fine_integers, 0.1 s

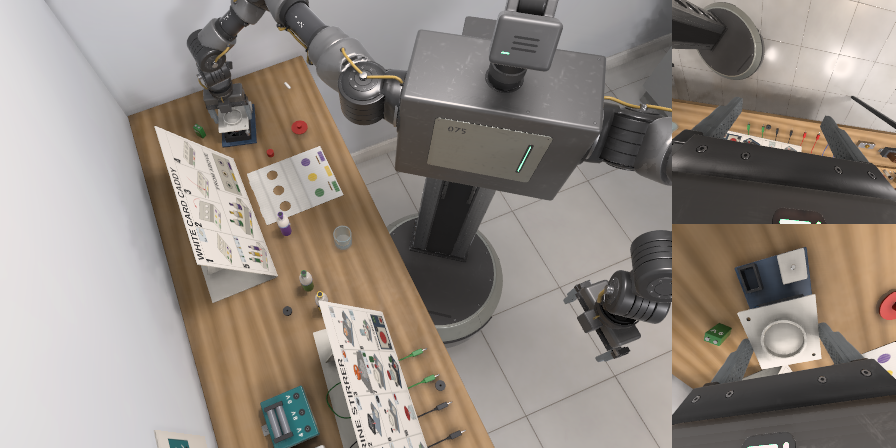R -87 -715 84, -1 0 -100, -36 93 0, 91. L 399 260 327, 0 0 -100, 83 55 0, 110. Base. Camera 730 -97 1338, -39 -16 -91, -25 97 -6
-8723,-71456,8381,5747,-30822,23,9107,39944,25973,32686,-14863,-27650,-48,11000,0,0,0

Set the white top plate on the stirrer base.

-8720,-71367,7064,5741,-30836,50,8145,39948,25974,32688,-14863,-27651,-45,11000,-2,-1,1
